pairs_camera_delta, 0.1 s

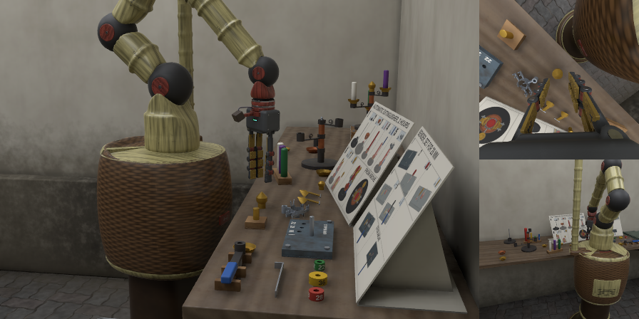R 62 37 1656, -1 97 23, -58 -19 80, 43. Camera 499, -1 -98 -22

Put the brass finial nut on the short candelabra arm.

position x=-1 y=+11 z=-1 rotation rx=-0.5 ry=-1.4 rz=-0.6
